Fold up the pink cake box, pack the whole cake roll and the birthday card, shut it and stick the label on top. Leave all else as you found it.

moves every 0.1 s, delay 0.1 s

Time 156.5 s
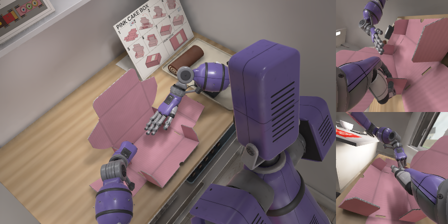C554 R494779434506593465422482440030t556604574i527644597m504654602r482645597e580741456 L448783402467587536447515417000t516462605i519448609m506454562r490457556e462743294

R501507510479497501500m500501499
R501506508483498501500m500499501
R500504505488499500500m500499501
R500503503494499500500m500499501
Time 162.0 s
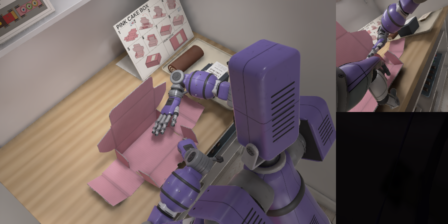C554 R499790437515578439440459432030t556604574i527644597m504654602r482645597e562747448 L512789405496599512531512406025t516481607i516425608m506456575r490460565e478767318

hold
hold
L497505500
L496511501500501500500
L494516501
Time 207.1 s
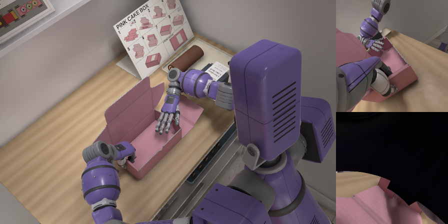C554 R496794443502585448463452420030t556603575i527644597m504654602r483645597e550742443 L452785395497600499434497425004t515467624i523448623m507448623r490457553e457736311

R495511496t503496505 L500514499496505499500
R493511493t504495505 L501513500496508500500
R493511491t499497506 L501511501495509501500
R494511490t499497506r499500500e513508503 L502508501495510501500
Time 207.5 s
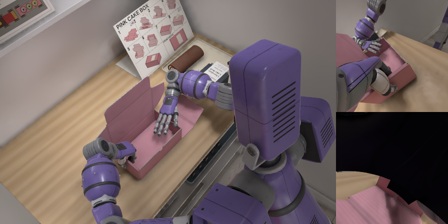C554 R494794441502585448464452420031t558603574i527644597m504654602r483645597e550743443 L452785395494600496428493431004t516466624i522446624m506447623r490457554e457735313

R497511489t497498506e516510505 L502507501496509501500
R500511488t498497505e516511504 L502506501497507501500
R501509488t497497505e515511502 L501505501
R502507490t498497505e514508502 Lt500480493m500503499
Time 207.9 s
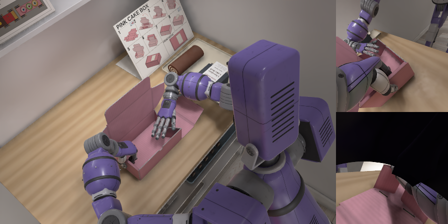C554 R493794437502586448463452420029t556604574i527644597m504654602r482645597e554745445 L452785395491599492421488440004t517466625i522446625m506449623r490457556e456735318

R502501495t498497507
R503491500t498497506
R503481504502502501500r501500500
R504473508503504502500t500499501 L501505501500501500500
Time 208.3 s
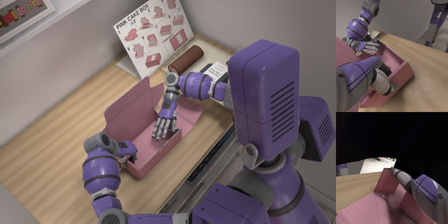C554 R494791435502586449463454420032t553601579i527644597m504654602r482645597e559746446 L452785395491599492421488440004t517466625i522445625m506448623r490457556e456734318

R508472511505507503500t502502496
R511473513508511504500t502503495
R514476514509514505500
R514475515509516506500
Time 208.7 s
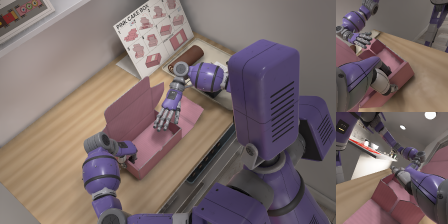C554 R497779440492591459455460420030t555603576i527644597m504654602r483645597e572744453 L452785395491599492421488440004t517466625i522445625m506448623r490457556e456734318

R514476515509516506500t500501499e548486512
R514475515510516506500
R514476514510515505500t501500499
R514476515510516505500
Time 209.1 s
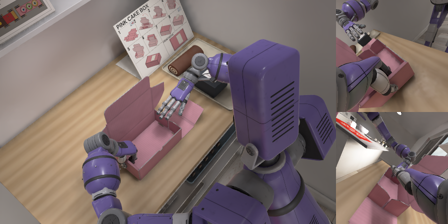C554 R502769447477594476440467427030t556604574i527644597m504654602r483645597e593739458 L452785395491599492421488440004t517466625i522445625m506448623r490457556e456734318

R512479514509514505500
R509485510506510504500t499500500 Lt498480492
R506490507504507503500t499500500
hold
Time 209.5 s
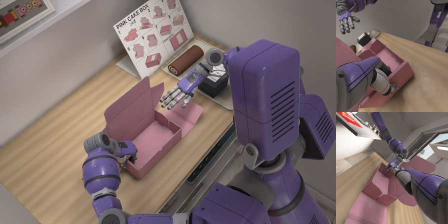C554 R507760453468595493429471436030t556604574i527644597m504654602r483645597e607732459 L452785395491599492421488440004t517466624i522445625m506448623r490457556e456734318

hold
hold
Rt502499501i500499502
Rt518484510i499491509m500494505r500493507
Rt522455528i498479519m501484513r501458523
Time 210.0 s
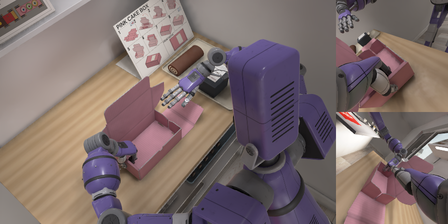C554 R507760453467594494428471437030t556604574i527644597m504654602r483645597e609731459 L452785395491599492421488440004t517466624i522445625m506448623r490457556e456734318

Rt503426544i498470522m502469520r505412509
Rt462410542i498472518m502461517r507406466
Rt441424523m501470510r506440446
Ri499491504m500483503
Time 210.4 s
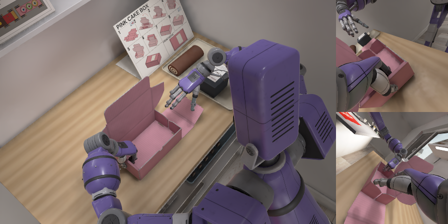C554 R507760453467594494428471437069t566535618i524615620m506623622r488558608e609731459 L452785395491599492421488440004t517466624i522445625m506448623r490457556e456734318

Rt476479497 Lt497481493
Rt493492498
R500501501t496505500i500492501m500495500
R501502503t497513501i500487501m500489500
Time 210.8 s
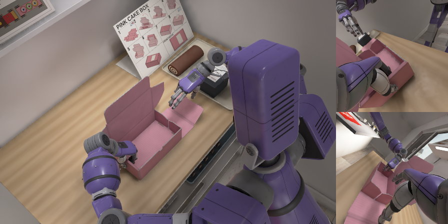C554 R507760453467594494428471437096t518489623i524606624m506606625r490541566e609731459 L452785395491599492421488440004t517466624i522445625m506448623r490457556e456734318

R503505505500500501500t498513501i500486501m500487500
R504507507499500501500t500510500i500488500m500487500
R504507508499500502500t500505500i500488500m500488500
R505508508499500502500i500489500m500488500 L501505501
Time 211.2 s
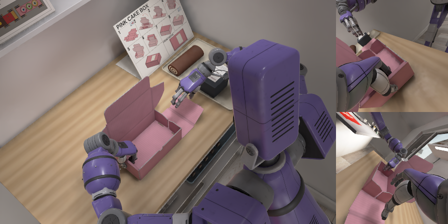C554 R508761455466594494428470437075t515502626i523590626m506593625r490541566e610731458 L452785395491599492421488440004t517466624i522445625m506448623r490457556e456734318

R505508508499500502500t500502498i500488500m500488500
R505508508t500507499i500488500m500488500
R505508509499500501500t500512500i500488500m500488500
R505508509499500502500t500512500i500495500m500490500
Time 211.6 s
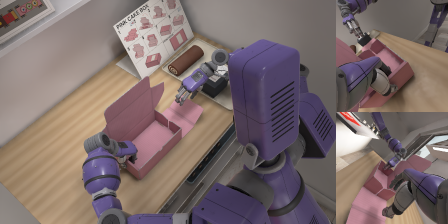C554 R510764458464593492429467437055t515507624i523575626m506578625r490541566e612732457 L452785395491599492421488440004t516466624i522445625m506448623r490457556e456734318

R505508508499500502500t500512500i500496500m500495500
R505508508t500511500m500497500
R505508508499500502500t500501500i500497500
R505508508t500504499i500496499m500495499r500500498
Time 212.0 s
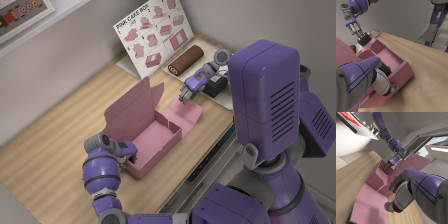C554 R513767461462592491430465438032t515521624i523568626m506569625r490541566e614733457 L452785395491599492421488440004t516466624i522445625m506448623r490457556e457734318

R505508508499500502500t500502500i501500500m500499500r500499500
R505508508i500499500
R505508508499500502500t500507499i500498499m500498499r500500499
R505508508t500502500i500501500m500501500r500500501
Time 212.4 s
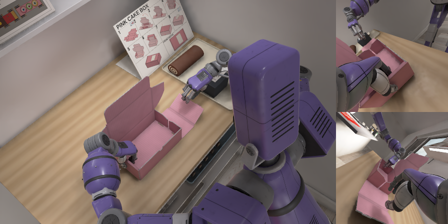C554 R515771464459591490431462438027t515524624i524566625m506566625r490540566e615734456 L452785395491599492421488440004t516466624i522445625m506448623r490457556e456734318

R505508508499500501500
R505508508499500502500r500500501
R505508509
R504508509499500502500e500500500
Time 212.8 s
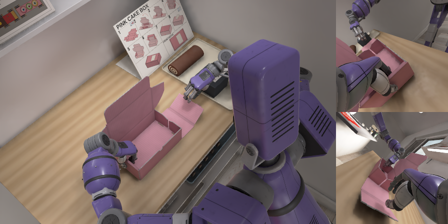C554 R517774467457589489432460439025t515527624i524567625m506567625r490540566e616736455 L452785395491599492421488440004t516466624i522445625m506448623r490457556e457734318

R505508508
R505507508499500502500
R505508508
R504510508499501501500
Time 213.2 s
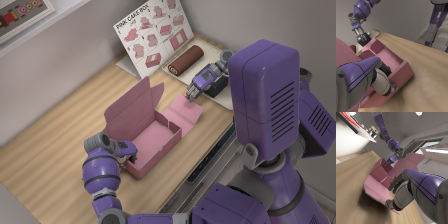C554 R519777471454588488434457439026t515526624i524567625m506567625r490540566e616736455 L452785395491599492421488440004t516466624i522445625m506448623r490457556e456734318

R503513506499501501500 Lt496481494i500507497
R501518502
R498522499
R495522495500500500500
